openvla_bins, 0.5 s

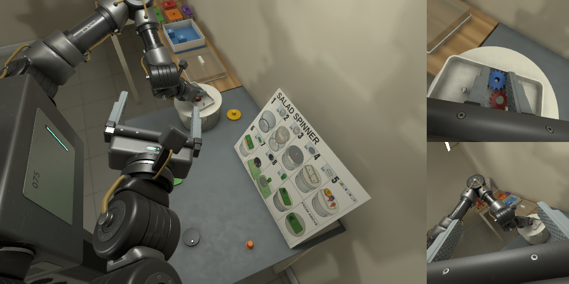R -90 -58 413, -2 -77 64, 96 17 24, 110. L -52 -207 985, 59 -8 81, 68 59 -44, 25. Camera 818, -2 -59 -81

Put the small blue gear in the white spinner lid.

128 128 128 128 128 128 255 128 130 131 129 128 128 0
